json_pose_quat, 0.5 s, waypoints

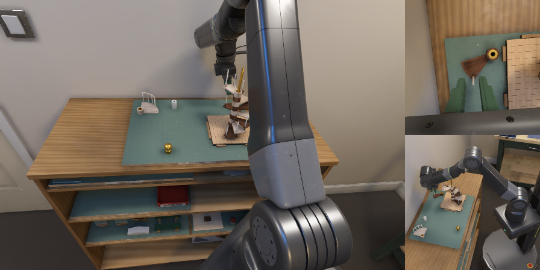R 518 -409 953, -13 -16 -98, -78 62 1, 20. Base. Camera 75 242 1409, 48 -57 -67, -72 -69 7
{"arm": {"position": [0.518, -0.409, 0.953], "rotation": [0.095, 0.432, -0.896, 0.043], "gripper": 0.020}, "base": [0.000, 0.000, 0.000]}

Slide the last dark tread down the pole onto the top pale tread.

{"arm": {"position": [0.518, -0.410, 0.907], "rotation": [0.095, 0.435, -0.894, 0.041]}}
